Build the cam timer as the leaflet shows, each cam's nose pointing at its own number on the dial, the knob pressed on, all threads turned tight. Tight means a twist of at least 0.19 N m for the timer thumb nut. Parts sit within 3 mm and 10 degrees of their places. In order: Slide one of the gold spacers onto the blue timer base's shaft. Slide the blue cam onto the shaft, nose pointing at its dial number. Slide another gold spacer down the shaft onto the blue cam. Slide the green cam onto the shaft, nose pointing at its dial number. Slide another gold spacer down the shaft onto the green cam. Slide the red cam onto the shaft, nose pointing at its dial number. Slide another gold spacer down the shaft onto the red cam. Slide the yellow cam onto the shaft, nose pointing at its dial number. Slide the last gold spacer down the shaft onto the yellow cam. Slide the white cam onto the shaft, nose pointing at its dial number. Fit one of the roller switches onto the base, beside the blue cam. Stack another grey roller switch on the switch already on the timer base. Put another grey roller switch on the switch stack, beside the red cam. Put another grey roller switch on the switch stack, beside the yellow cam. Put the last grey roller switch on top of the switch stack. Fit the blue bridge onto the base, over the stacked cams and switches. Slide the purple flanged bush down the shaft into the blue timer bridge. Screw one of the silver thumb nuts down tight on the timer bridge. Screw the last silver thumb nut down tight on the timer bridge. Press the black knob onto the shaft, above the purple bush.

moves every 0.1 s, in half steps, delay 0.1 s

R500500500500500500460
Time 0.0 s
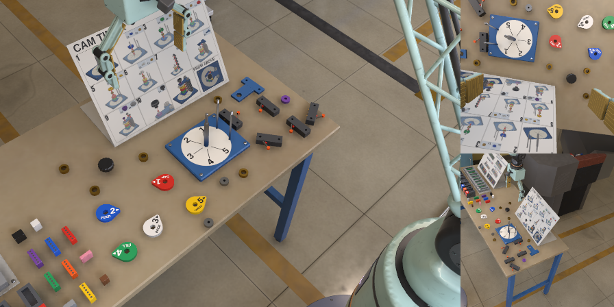C554 R466690444500600500427500432176e545538387

R498510499500502500460
R496528495500504500460
R491564490500510500460
R487598485500514500460
R482624483500518500460
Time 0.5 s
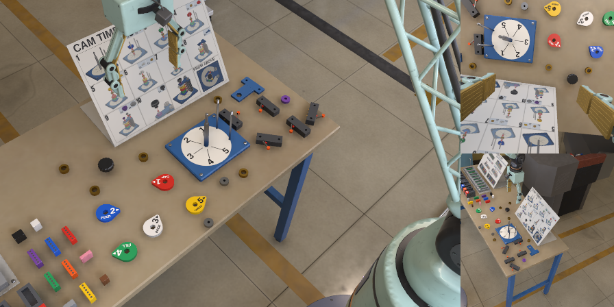C554 R465699442500600500423500436137e542540389

R481632479501520502460
R481634479501520502460
R483634478501520502460
R484622482503518503460
R486600483503516503467
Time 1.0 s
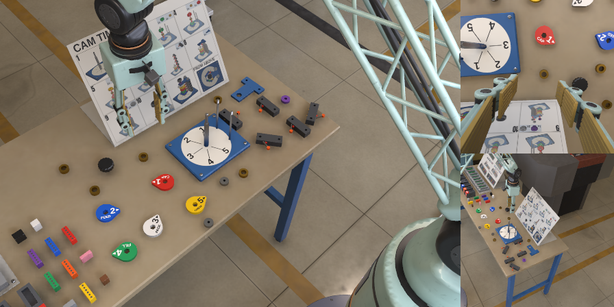C554 R460734437502600499413501451065e524556397

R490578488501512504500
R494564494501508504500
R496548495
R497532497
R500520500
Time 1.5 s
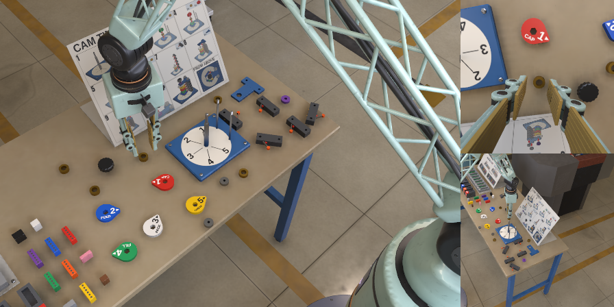C554 R458752435500600500409500458039e513568400

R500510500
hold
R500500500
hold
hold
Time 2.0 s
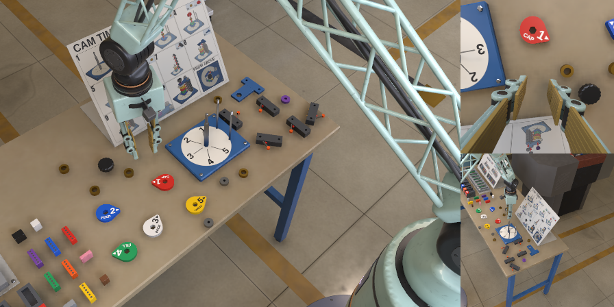C554 R458754435500600500409500458039e512570401

hold
R493494492500494500500
R485490479500486500500
R474484464499476498500
R465486454499470498500
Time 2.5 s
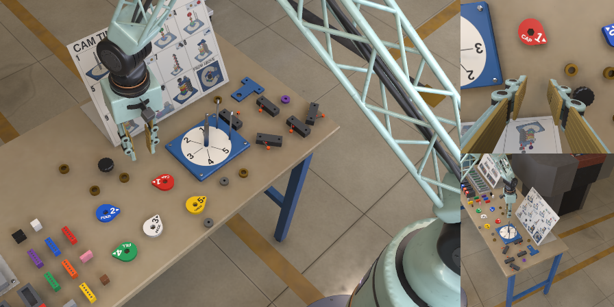C554 R456752432500600500412500452039e512569400

R463500453500470500500
R471516459500472500500
R481536472498480501500
R488542483498490501500
R496542493499496502500
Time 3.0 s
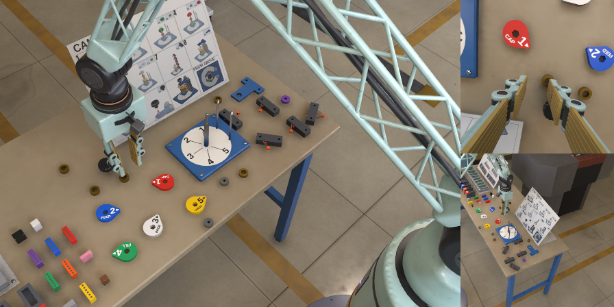C554 R449756422501600500426501433039e506571393

R498532499
R501516502
R502514501500500500474
hold
hold
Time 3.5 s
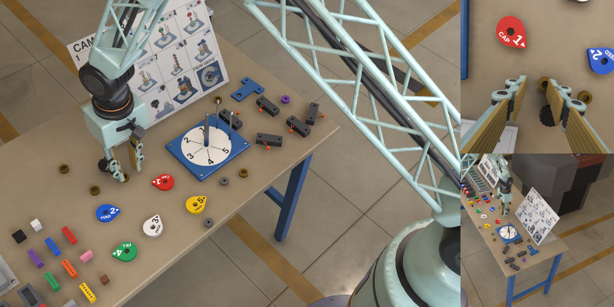C554 R448760421499600499427499432039e504575394

hold
hold
hold
hold
hold
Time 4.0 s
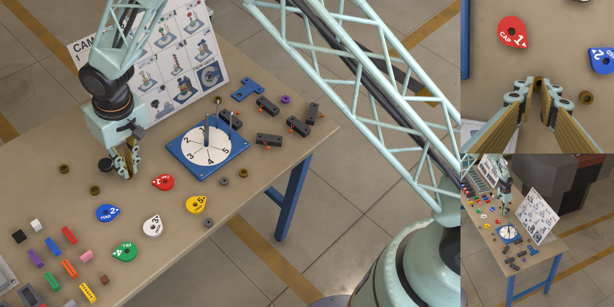C554 R448760421500600500427499432014e504575394

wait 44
R501502498
R501492498500500500526
R500486494
R500482494
R501490496
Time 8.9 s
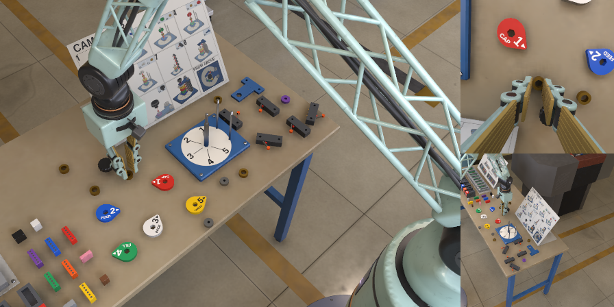C554 R448758420499600500427499432027e504573393

hold
hold
hold
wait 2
R499508498
R499516498
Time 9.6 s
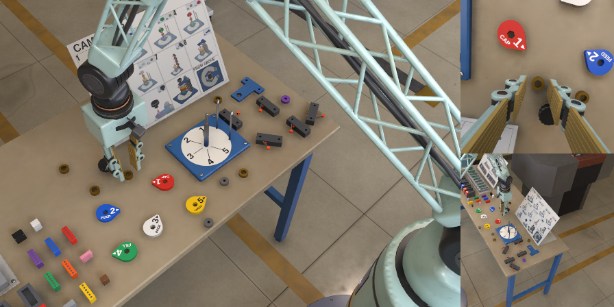C554 R448757420500600500427499432039e505572392

R499522498
R500518500
R500512500
hold
hold
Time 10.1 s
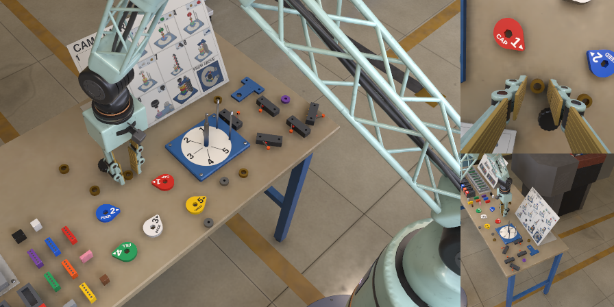C554 R448761420500600500427500432039e503575393

R500500500502500499474
hold
hold
R500500500
hold
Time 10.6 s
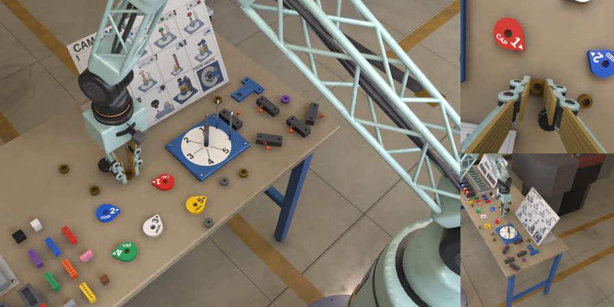C554 R448761420500600500427500432025e502575393

hold
hold
hold
R502482499500502500500
R507462504500506500500
R529438514498518501500
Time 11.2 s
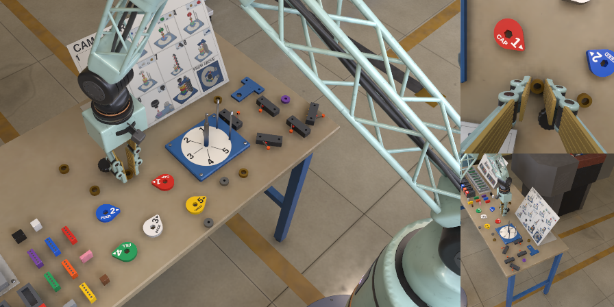C554 R449759420500600501426500433025e503574392

R552428528498534499500
R581422540498552499500
R596422546499564498500
R605422549499568496500
R606422551499568496500
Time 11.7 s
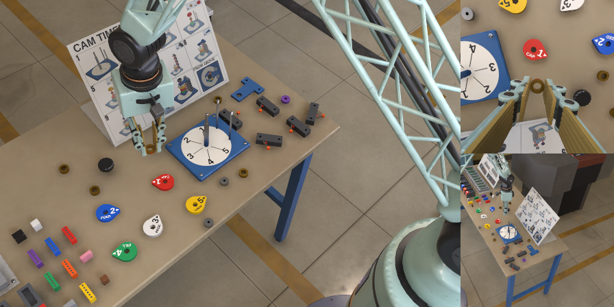C554 R467740429498600500405498469025e520558394

R603424550498568494500
R603426548498566494500
R591436543498560494500
R578450537500550494500
R559474528500538494500
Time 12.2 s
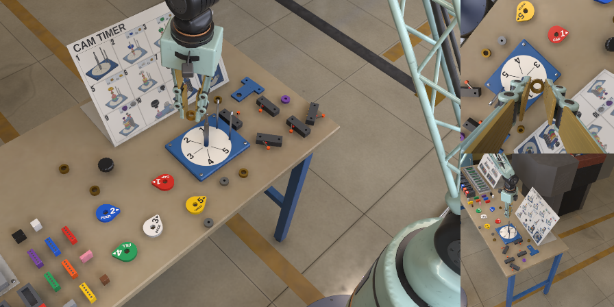C554 R492721441498600500403498526025e545542397

R542496521501528496500
R521514513501516496500
R507520504
R500516500
R500508500
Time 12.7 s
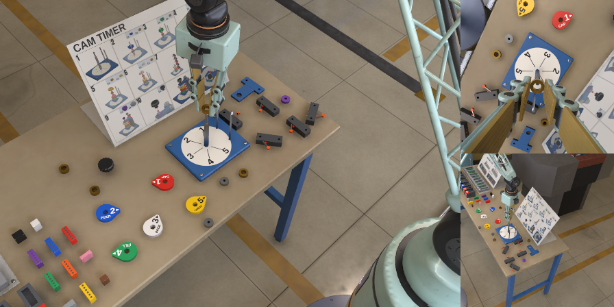C554 R500722445500600500409500542025e550540399

R500502500
hold
hold
R500510500
R500522500
R500542500
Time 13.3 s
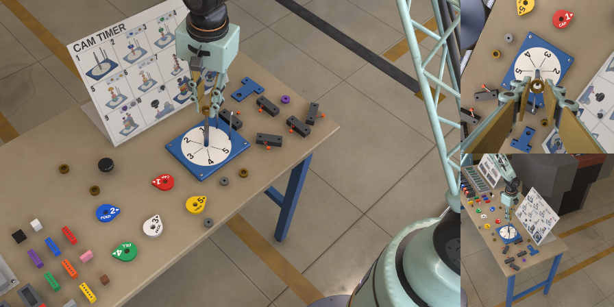C554 R500723445500600500409500542025e549541400

R500558500
R500576500501500502500
R500582500
R500586500
R500584500
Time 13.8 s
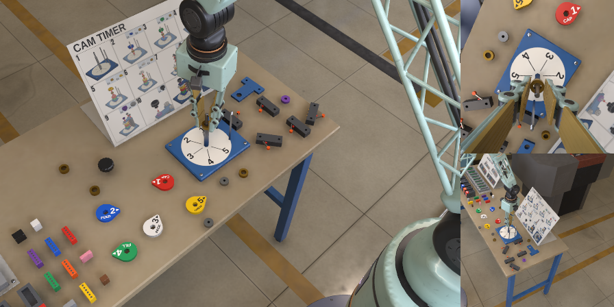C554 R500739445501600500409501542025e540550408

R502574499
R502558499
R500538500
R500522500
R500508500
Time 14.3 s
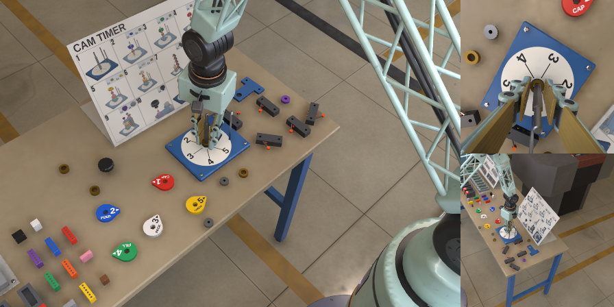C554 R500757445500600500409500542025e531562416

hold
hold
R500500500500500500511
hold
hold
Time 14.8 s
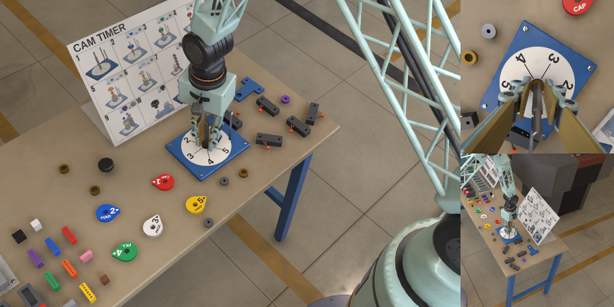C554 R500758445500600500409500542030e531563416

hold
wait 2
R500484500
R500460500
R502424499
R500396500
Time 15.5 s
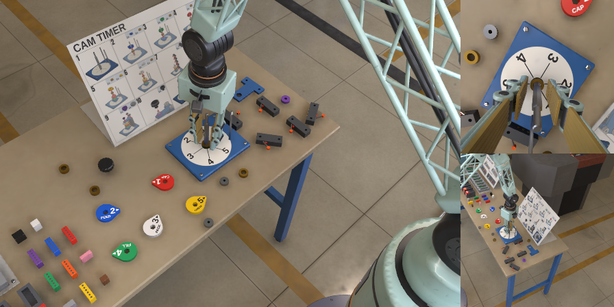C554 R500754445500600500409500542036e533560415

R499386498
R497394497
R484420488498504499500
R466448473498508499526
R439484450499512498500
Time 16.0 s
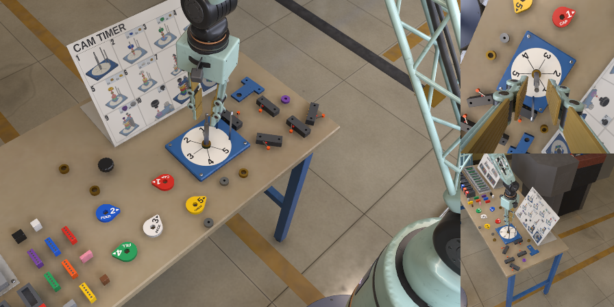C554 R499728444499600501410499543036e546543401

R418512429499516498500
R406532418499520498500
R401538417498520501500
R401540415499520502500
R400542414499520502500
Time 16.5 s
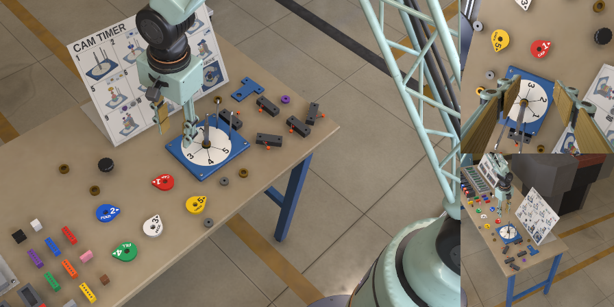C554 R479730426501600501417501556062e532547391

R401542411497520503500
R400540414497520505500
R403540417497520505500
R408540419497520505500
R423536434497516505500
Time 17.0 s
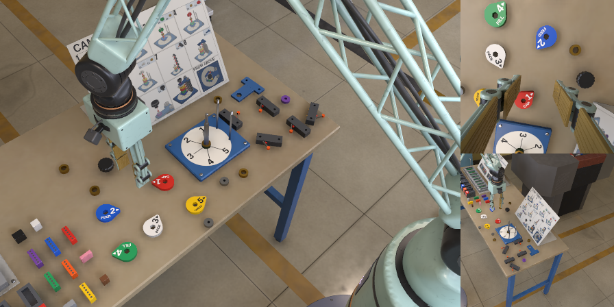C554 R453741404502600501429501571062e512558379

R440532447499512504500
R455528462497508505500
R468530472497506505500
R484528488
R494526495
